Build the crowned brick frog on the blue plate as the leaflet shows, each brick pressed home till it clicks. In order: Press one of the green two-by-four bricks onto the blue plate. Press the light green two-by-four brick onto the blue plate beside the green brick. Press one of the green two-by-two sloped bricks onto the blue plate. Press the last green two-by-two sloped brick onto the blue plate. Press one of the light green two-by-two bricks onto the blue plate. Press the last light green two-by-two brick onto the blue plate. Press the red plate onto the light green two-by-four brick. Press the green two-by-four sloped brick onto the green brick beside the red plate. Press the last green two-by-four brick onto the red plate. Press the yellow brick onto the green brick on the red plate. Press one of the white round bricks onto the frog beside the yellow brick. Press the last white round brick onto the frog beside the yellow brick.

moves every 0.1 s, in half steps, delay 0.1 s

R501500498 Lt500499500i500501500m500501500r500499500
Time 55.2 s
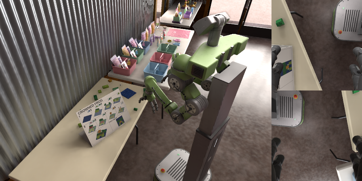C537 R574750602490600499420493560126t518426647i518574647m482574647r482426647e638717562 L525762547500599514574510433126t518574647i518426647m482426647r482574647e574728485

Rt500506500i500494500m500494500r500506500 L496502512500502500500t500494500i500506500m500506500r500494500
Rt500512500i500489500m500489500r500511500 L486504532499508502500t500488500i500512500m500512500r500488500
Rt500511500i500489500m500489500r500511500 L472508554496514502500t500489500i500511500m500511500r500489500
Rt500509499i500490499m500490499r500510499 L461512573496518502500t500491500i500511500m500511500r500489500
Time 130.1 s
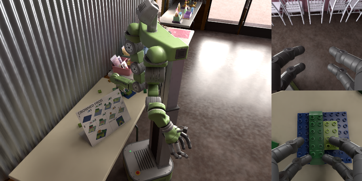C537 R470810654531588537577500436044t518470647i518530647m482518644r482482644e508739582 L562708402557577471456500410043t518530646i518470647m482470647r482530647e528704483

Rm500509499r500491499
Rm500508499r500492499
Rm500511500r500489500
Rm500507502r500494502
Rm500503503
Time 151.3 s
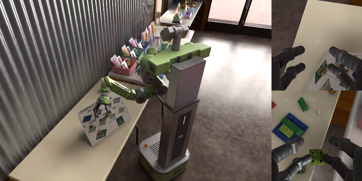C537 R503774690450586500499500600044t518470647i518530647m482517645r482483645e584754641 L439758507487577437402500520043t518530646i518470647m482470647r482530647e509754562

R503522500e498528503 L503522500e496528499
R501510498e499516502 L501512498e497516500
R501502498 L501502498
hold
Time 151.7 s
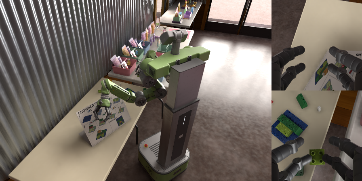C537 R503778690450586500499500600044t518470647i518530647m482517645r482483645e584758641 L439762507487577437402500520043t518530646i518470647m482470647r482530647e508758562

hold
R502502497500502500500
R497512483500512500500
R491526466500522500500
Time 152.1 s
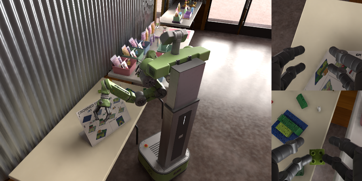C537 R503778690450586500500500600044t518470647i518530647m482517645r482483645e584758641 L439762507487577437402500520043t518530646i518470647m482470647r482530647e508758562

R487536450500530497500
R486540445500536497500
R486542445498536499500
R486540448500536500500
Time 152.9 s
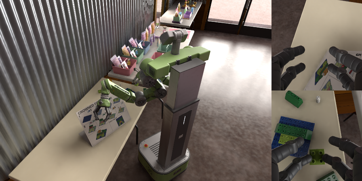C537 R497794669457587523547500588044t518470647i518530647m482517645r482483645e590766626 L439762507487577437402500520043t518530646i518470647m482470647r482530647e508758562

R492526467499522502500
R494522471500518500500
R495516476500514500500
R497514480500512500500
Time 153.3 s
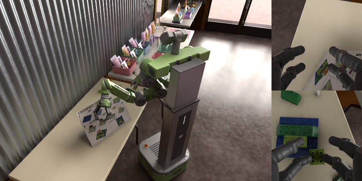C537 R495799663461587528559500581044t518470647i518530647m482517645r482483645e590767625 L439762507487577437402500520043t518530646i518470647m482470647r482530647e508758562

R499512484500510500500
R500508487500508500500
hold
R501500498
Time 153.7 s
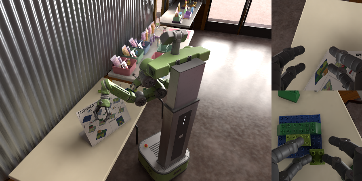C537 R494802660463587532565500576044t518470647i518530647m482517645r482483645e590768624 L439762507487577437402500520043t518530646i518470647m482470647r482530647e508758562

hold
hold
R489502492499498502500
R478506486500496500500
R483514490
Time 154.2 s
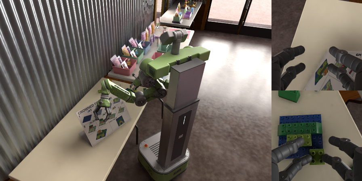C537 R492802659463587531565500576044t518470647i518530647m482517645r482483645e588768624 L439762507487577437402500520043t518530646i518470647m482470647r482530647e508758562

R492520497
R499522502
R500516503
R502514501
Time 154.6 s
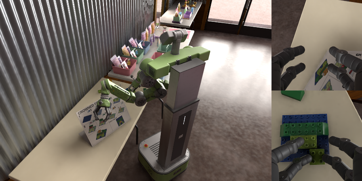C537 R490806658463588531564500577044t518470647i518530647m482517645r482483645e587768624 L439763507487577437402500520043t518530646i518470647m482470647r482530647e508758562

R501512498
hold
R503502500
hold
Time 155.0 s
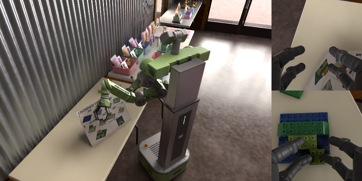C537 R490808658463588531564500577044t518470647i518530647m482518645r482483645e587769624 L439762507487577437402500520043t518530646i518470647m482470647r482530647e508758562

hold
R502506501
R502512501
R503520500
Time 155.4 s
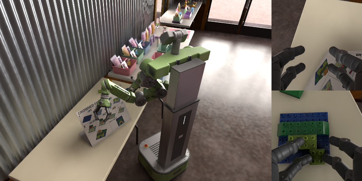C537 R490809658463587531564500577044t518470647i518530647m482518645r482483645e587769624 L439762507487577437402500520043t518530646i518470647m482470647r482530647e508758562

R503528500
R504528501
R504522501
R504512501
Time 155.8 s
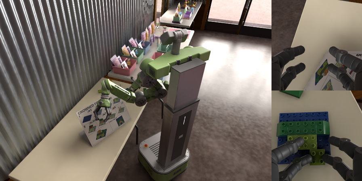C537 R490810658462587531564500577044t518470647i518530647m482518644r482483644e588770624 L439762507487577437402500520043t518530646i518470647m482470647r482530647e508758562

R504500501
R504498501
hold
hold
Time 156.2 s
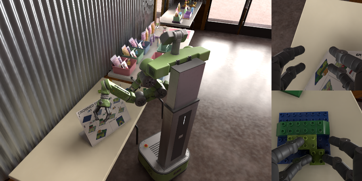C537 R490810658463588531564500577044t518470647i518530647m482518644r482482644e588769624 L439763507487577437402500520043t518530646i518470647m482470647r482530647e508758562

Rm500506500r500494500
Rm500509499r500492499
Rm500508499r500493498
Rm500511501r500488501
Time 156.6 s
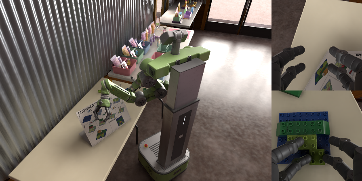C537 R490810658463588531564500577044t518470647i518530647m482523644r482478643e588770624 L439762507487577437402500520043t518530646i518470647m482470647r482530647e508758562

Rm500506502r500493502
Rm500503502r500496503
Rm500500502
hold
Rr500501501
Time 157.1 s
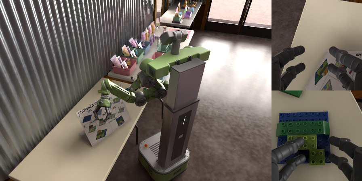C537 R490810658463588531564500577044t518470647i518530647m482530646r482470646e588770624 L439762507487577437402500520043t518530646i518470647m482470647r482530647e508758562

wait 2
R500482507499492502500 L498480513497506500500e496502502
R497464518499484502500 L493460527494514501500e492502504
R495460531502476501500 L487442540493520502500e488498506
R492468541503468502500 L482430551492526504500e483494510
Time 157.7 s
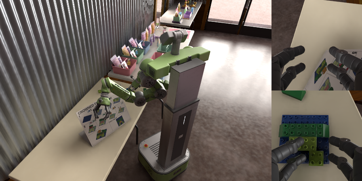C537 R490806660461587529559500580044t518470647i518530647m482530647r482471647e587769624 L437759510484575436403500524043t518530646i518470647m482470647r482530647e507758562

R491472546504464505500 L478426561489530504500e480492513
R492472548502462507500 L477426568489532504500e478492516
R494474548501464508500 L477440578491532506500
R493474547503464510500 L476456587491532506500
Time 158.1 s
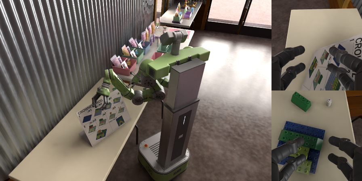C537 R487800669452586519537500593044t518470647i518530647m482530647r482471647e585768628 L432743523468570436410500545043t518530646i518470647m482470647r482530647e503757565

R493474547503464510500 L474472595494532505500
R494474545501466508500 L475486598494530505500
R495476541501470508500r500499500 L475498598495528506500
R496478539501472508500 L476508599496528505500
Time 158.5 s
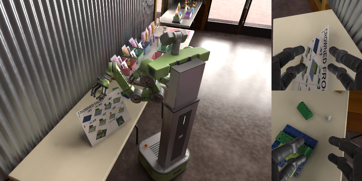C537 R485794679443582506512500599044t518470647i518530647m482530647r482471647e582767635 L426737543451565441423500564043t518530646i518470647m482470647r482530647e503757570

R497480535500474507500 L479514599496524505500
R497482530500476507500 L482518599496520505500
R497484528501478506500 L486522599496516505500
R498486526499482504500 L489526602496512505500
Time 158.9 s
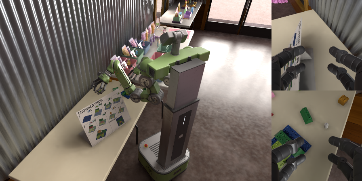C537 R483790686439579495492500600044t518470647i518530647m482530647r482470647e578764642 L420739565440561449435500576043t518530646i518470647m482470647r482530647e503760575

R499488522499486504500 L493530600499504504500
R498490516499488504500 L497534598499500504500
R500490513499490502500 L499538596499498502500
R501492508499492502500 L496542596500498500500
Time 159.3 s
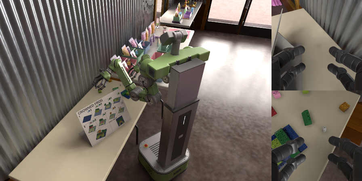C537 R482788691437577486479500598044t518470647i518530647m482530647r482470647e575761649 L418747589436558450438500579043t518530646i518470647m482470647r482530647e502762584

R502496504 L493544594504500498500
R502498501 L488546590508504493500
L480548587510508490500
L477548585511512486500
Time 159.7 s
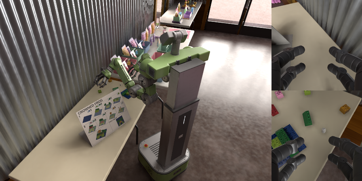C537 R482787692437576484476501597044t518470647i518530647m482530647r482470647e575760650 L416756607437560450438500579043t518530646i518470647m482470647r482530647e499761591

L474548583512516484500
L471550580515516484500
L471552576514516485500
L475554574511516486500
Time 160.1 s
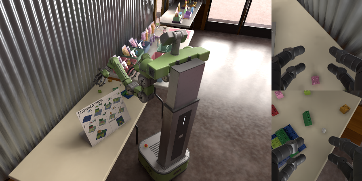C537 R482787692437576484477501597044t518470647i518530647m482530647r482470647e575760650 L409768628441571462446500584043t518530646i518470647m482470647r482530647e491759601

L479558572510514487500
L482560569507512490500
L485560561506510495500
L490558554505508496500
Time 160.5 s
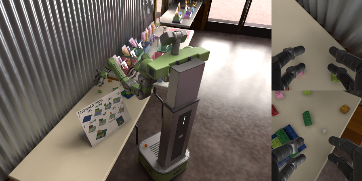C537 R482787692437576484477501597044t518470647i518530647m482530647r482470647e575760650 L405780642444577469453501588043t518530646i518470647m482470647r482530647e487759606

L493556547
L495550541
L497544535503504500500
L497536528
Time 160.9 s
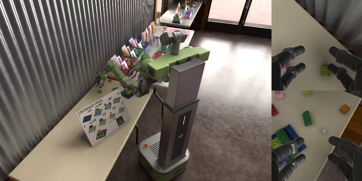C537 R482787692437576484477501597044t518470647i518530647m482530647r482470647e575760650 L403792653445579472455501590043t518530646i518470647m482470647r482530647e485760612

L499528522
L499522519
L500516513
L501510508
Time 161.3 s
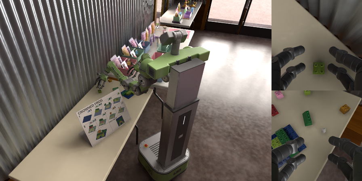C537 R482787692437576484477501597044t518470647i518530647m482530647r482470647e575760650 L403799659445579473457500590043t518530646i518470647m482470647r482530647e484759615

hold
L501498498500502500500
L501498498
L501498498
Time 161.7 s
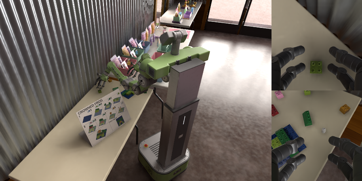C537 R482787692437576484477501597044t518470647i518530647m482530647r482470647e575760650 L403800660445579474457500590043t518530646i518470647m482470647r482530647e484759615

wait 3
L500496497
hold
L501498498
hold
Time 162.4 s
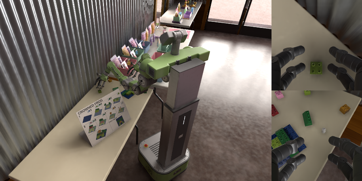C537 R482787692437576484477501597044t518470647i518530647m482530647r482470647e575760650 L402800660445579474457500590043t518530646i518470647m482470647r482530647e484759615

hold
L506512499
L507528500
L506538499
L503534500
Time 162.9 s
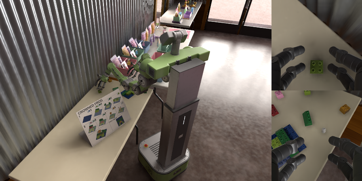C537 R482787692437576484477501597044t518470647i518530647m482530647r482470647e575760650 L403805660445579474457500590043t518530646i518470647m482470647r482530647e484760615

L501526498
L503516500
L503508500
hold
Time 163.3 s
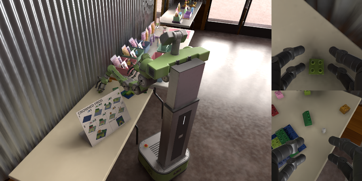C537 R482787692437576484477501597044t518470647i518530647m482530647r482470647e575760650 L403810660445579474457500590043t518530646i518470647m482470647r482530647e485762615

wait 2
Lm500509501r500491501
Lm500516496r500484496
Lm500516496r500484496
Lm500516494r500484494
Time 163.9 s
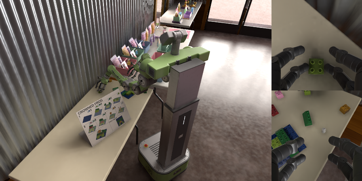C537 R482787692437576484477501597044t518470647i518530647m482530647r482470647e575760650 L403810660445579474457500591043t518530646i518470647m482482645r482518645e485762615

Lm500515494r500485494
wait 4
L516480495500508500500
L534464491500518500500
L558458486500528500500
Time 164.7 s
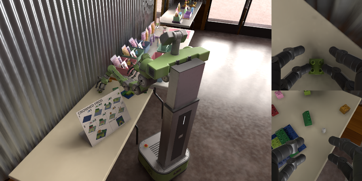C537 R482787692437576484477501597044t518470647i518530647m482530647r482470647e575760650 L404809660444579475459500591043t518530646i518470647m482482645r482517645e486763614

L576464482500534500500
L591474478500538500500
L595484479499538502500
L598490478497540500500
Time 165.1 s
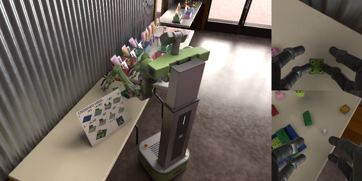C537 R483787692437576484476501597044t518470647i518530647m482530647r482470647e575760650 L419801657440579490482499598043t518530646i518470647m482482645r482517645e498772602

L598490478498540499500
L598490478498538499500
L598490478498538499500
L595492479500538500500
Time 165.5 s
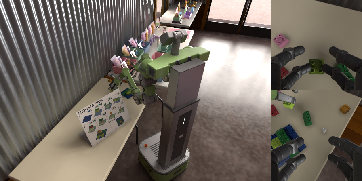C537 R483787692437576484476501597044t518470647i518530647m482530647r482470647e575760650 L439799653439579507511500599043t518530646i518470647m482482645r482517645e512779586

L594496480500536500500
L586498481498534499500
L580500482498532499500
L574502485500528497500
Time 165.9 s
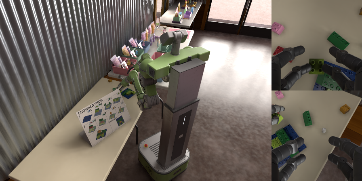C537 R483787692437576484477501597044t518470647i518530647m482530647r482470647e575760650 L461798649444579525540500592043t518530646i518470647m482482645r482517645e522781567

L565502486500526500500
L557504487500522500500
L548508488500520500500
L540510490500516497500
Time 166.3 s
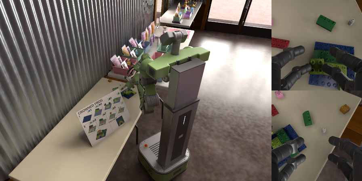C537 R483787692437576484477501597044t518470647i518530647m482530647r482470647e575760650 L473798647448579533555500584043t518530646i518470647m482482645r482517645e525782558

L532512494500514497500
L524510495500510500500
L516508495500508500500
L510504497
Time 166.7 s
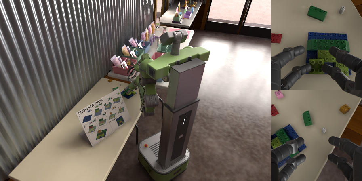C537 R483787692437576484477501597044t518470647i518530647m482530647r482470647e575760650 L480801645453579538563500578043t518530646i518470647m482482645r482517645e526782552

hold
hold
hold
hold
L501512498500498500500
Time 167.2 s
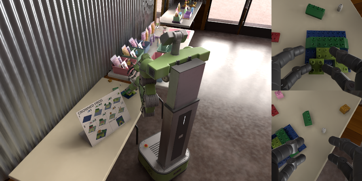C537 R483787692437576484477501597044t518470647i518530647m482530647r482470647e575760650 L481801645454579539564500576043t518530646i518470647m482482645r482517645e526782551

L501526498
L500526500
L500520500
L498514499
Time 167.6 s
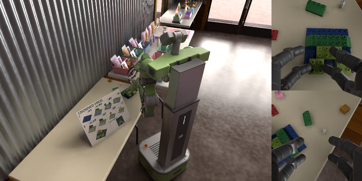C537 R483787692437576484477501597044t518470647i518530647m482530647r482470647e575760650 L481805645453579539564500577043t518530646i518470647m482482645r482517645e526782550

L501512498
L501506498
hold
hold
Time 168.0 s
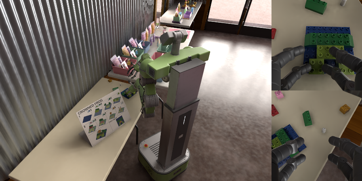C537 R483787692437576484477501597044t518470647i518530647m482530647r482470647e575760650 L481808645453579539564500577043t518530646i518470647m482482645r482517645e526783550

hold
L501506498
L501514498
L501520498
L501526498
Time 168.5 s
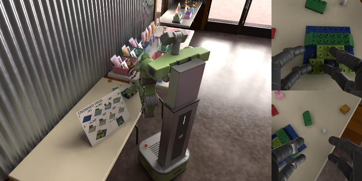C537 R483787692437576484477501597044t518470647i518530647m482530647r482470647e575760650 L481808645453579539564500577043t518530646i518470647m482482645r482517645e526783549

hold
hold
L501510498
L502498497
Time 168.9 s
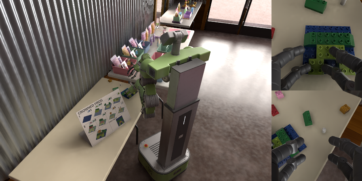C537 R483787692437576484477501597044t518470647i518530647m482530647r482470647e575760650 L481809645453579539564500577043t518530646i518470647m482482644r482517644e526783549

L501496498
L501496498
hold
L501498498502500501500
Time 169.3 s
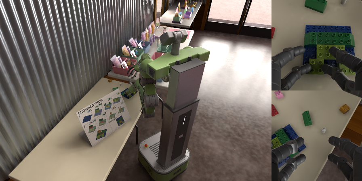C537 R482787692437576484477501597044t518470647i518530647m482530647r482470647e575760650 L481809645453580539564500577043t518530646i518470647m482482645r482517644e526783550

hold
hold
Lm500494500r500506500
Lm500491499r500508499
Lm500492499r500507498
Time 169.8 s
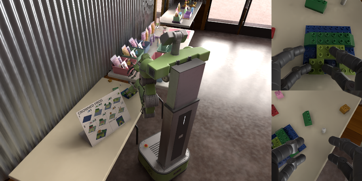C537 R483787692437576484477501597044t518470647i518530647m482530647r482470647e575760650 L481809645453579539564500577043t518530646i518470647m482482644r482518644e526783549

Lm500489500r500511500
Lm500494502r500508502
Lr500504503
Lm500500502
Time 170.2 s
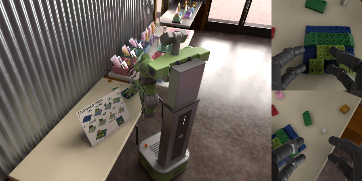C537 R483787692437576484477501597044t518470647i518530647m482530647r482470647e575760650 L481809645453579539564500577043t518530646i518470647m482470645r482530645e526783549

hold
hold
L496478502500494500500t500506500i500494500m500494500r500506500
L487456508500488500500t500512500i500488500m500488500r500512500
L470442517500478500500t500515500i500485500m500485500r500515500
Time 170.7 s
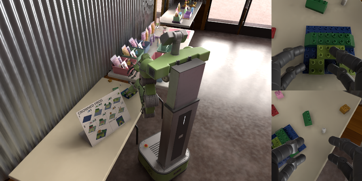C537 R483787692437576484477501597044t518470647i518530647m482530647r482470647e575760650 L480807645453579538562500578046t518531646i518469647m482469646r482531646e526783550

L453440527500470500500
L443436533500466500500m500494500r500506500
L438434534499462502500
L437432531499462502500
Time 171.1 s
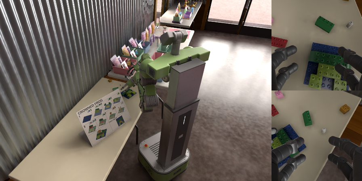C537 R483787692437576484477501597044t518470647i518530647m482530647r482470647e575760650 L471795650446579528546499589074t518545646i518455647m482455646r482545646e522780567

L437432525500462500500
L436430522502462501500
R499500494500498500500 L434430518502462501500
R488504479500494500500 L435432514500464500500
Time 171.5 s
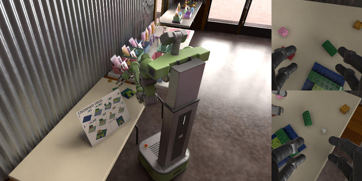C537 R483787692437576484477501597044t518470647i518530647m482530647r482470647e575760650 L457781656440579512519500598075t518546646i518455647m482454646r482545646e515772587

R475508459500490500500 L434432508499464502500
R461514439500484500500 L433430503500464503500
R452518424500480500500 L434430496502464501500
R446518415502478501500 L434430491500464500500
